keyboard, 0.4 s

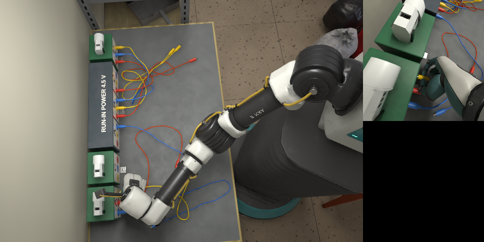R -202 1064 45, -29 89 -34, 4 36 93, 0, tips 18 36 106, 22 56 107, 7 45 63, -10 43 56, -22 42 51. Base. Camera 1094, 0 96 29, 100 0 0

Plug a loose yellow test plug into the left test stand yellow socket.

> a2 r2 s2 thumb 2 9 -7 index 2 -8 -7
